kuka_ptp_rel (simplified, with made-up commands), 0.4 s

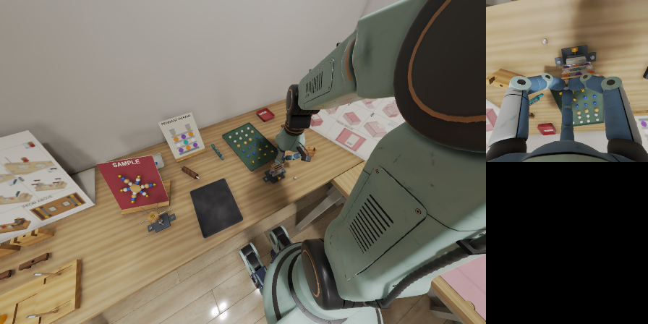R joints 24 -3 128 6 45 -79, 291 -130 109, 0 -1 -100, 61 79 -1, 7, tips 0 -12 133, 9 5 132, -10 6 133. Torso joints 166. Base. Head -28 55. Camera 44 177 605, 51 -27 -82, -47 -88 0

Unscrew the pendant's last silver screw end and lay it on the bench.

PTP_REL {A1 0.06, A2 -0.03, A3 0.02, A4 0.08, A5 0.08, A6 -47.78}
GRIP(0.0)
SET_index({index_x 0.2, index_y 1.1, index_z 0.1})
SET_middle({middle_x 0.2, middle_y -1.7, middle_z -0.9})
